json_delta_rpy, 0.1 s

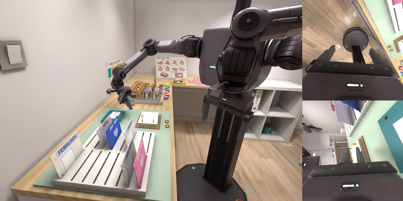R 398 -372 101, 5 90 -43, 19 -43 -88, 20. L 397 161 222, -15 -10 -98, -1 -99 10, 110. Base. Camera 839 348 465, -59 -72 -36, -78 63 3

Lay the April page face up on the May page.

{"right": {"position": {"x": 14.1, "y": 4.8, "z": 5.0}, "rotation": {"roll": -2.5, "pitch": -3.1, "yaw": 0.5}}}
